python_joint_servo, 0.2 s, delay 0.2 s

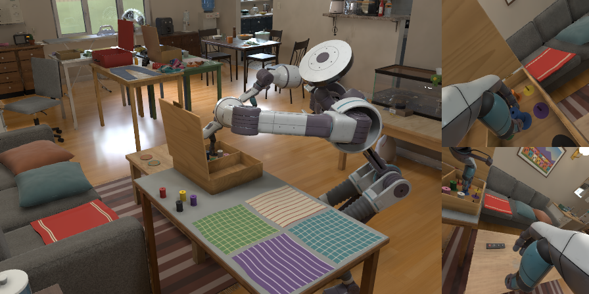R joints 129 118 -83 136 83 -62 21, 453 -525 140, 0 0 -100, 100 0 0, 59, tips 21 18 153, 30 97 155, 6 97 155. L joints 137 8 -102 100 66 -100 120, 720 -139 78, 0 4 -100, -87 -50 -2, 22, tips 22 -36 153, 29 -79 154, 6 -78 154. Torso joints 265. Base. Camera 804 1726 915, -8 -91 -40, -100 10 -3
right.servo_j([2.248, 2.054, -1.446, 2.374, 1.450, -1.081, 0.368])
right.gripper.move(0.059)
right.move_thumb(0.021, 0.018, 0.153)
right.move_index(0.030, 0.097, 0.155)
right.move_middle(0.006, 0.097, 0.155)
left.servo_j([2.386, 0.144, -1.775, 1.748, 1.154, -1.741, 2.089])
left.gripper.move(0.022)
left.move_thumb(0.022, -0.036, 0.153)
left.move_index(0.029, -0.079, 0.154)
left.move_middle(0.006, -0.078, 0.154)
torso.move(0.265)
base.move(0.000, 0.000, 0.000)

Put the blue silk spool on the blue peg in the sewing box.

right.servo_j([2.248, 2.055, -1.444, 2.375, 1.452, -1.083, 0.367])
right.move_middle(0.006, 0.098, 0.155)
left.servo_j([2.373, 0.140, -1.792, 1.748, 1.139, -1.728, 2.103])
left.gripper.move(0.018)
left.move_thumb(0.022, -0.039, 0.152)
left.move_index(0.029, -0.077, 0.154)
left.move_middle(0.006, -0.079, 0.154)
torso.move(0.264)
